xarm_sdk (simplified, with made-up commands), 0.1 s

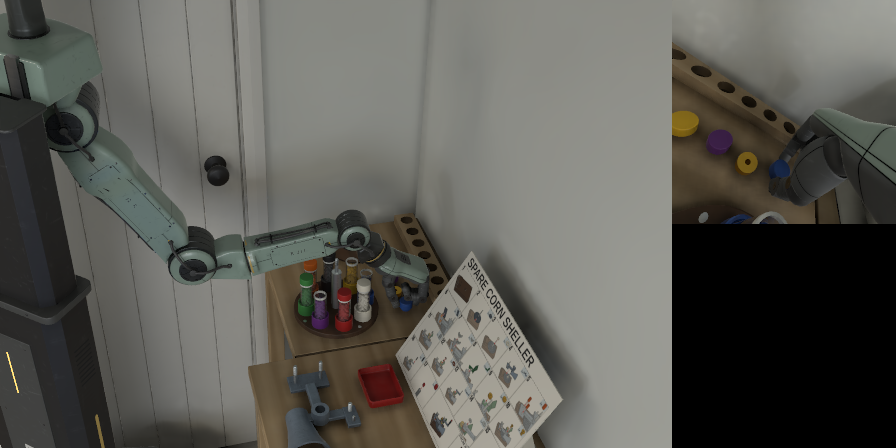R 489 -533 28, 2 -3 -100, 55 -83 4, 13, tips 19 34 150, 21 80 151, 8 53 89, -14 49 79. Base. Camera -1024 -1097 1415, 72 36 -59, 45 -89 1
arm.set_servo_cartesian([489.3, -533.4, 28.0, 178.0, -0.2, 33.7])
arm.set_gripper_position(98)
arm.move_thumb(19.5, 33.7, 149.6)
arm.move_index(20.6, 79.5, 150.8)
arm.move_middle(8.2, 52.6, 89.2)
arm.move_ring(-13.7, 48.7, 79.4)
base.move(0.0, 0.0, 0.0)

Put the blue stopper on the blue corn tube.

arm.set_servo_cartesian([489.1, -532.9, 28.7, 178.0, -0.3, 33.6])
arm.set_gripper_position(0)
arm.move_thumb(20.5, 46.2, 145.5)
arm.move_index(22.0, 67.6, 146.8)
arm.move_middle(8.2, 52.6, 85.7)
arm.move_ring(-13.7, 48.7, 76.4)
base.move(-0.1, 0.0, 0.0)
